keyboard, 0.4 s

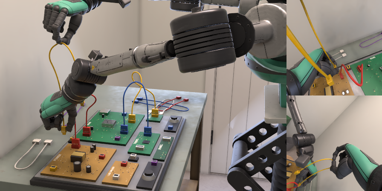R -211 213 1005, -34 87 -35, -37 -47 -80, 0, tips 19 40 107, 22 52 109, 6 45 63, -10 43 56, -22 42 51. L -204 428 1000, 7 94 35, 98 0 -20, 2, tips 15 -33 125, 16 -58 126, 6 -43 74, -10 -40 66, -22 -39 59. Base. Camera 514, 0 32 95, 100 0 0

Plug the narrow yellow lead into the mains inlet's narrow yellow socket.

R> d6 f17 w24 L> d5 f16 w25 i1 q1 x2 thumb 0 -11 -4 index 1 11 -5 middle 0 1 -2 ring 0 0 -2 little 1 -1 -2
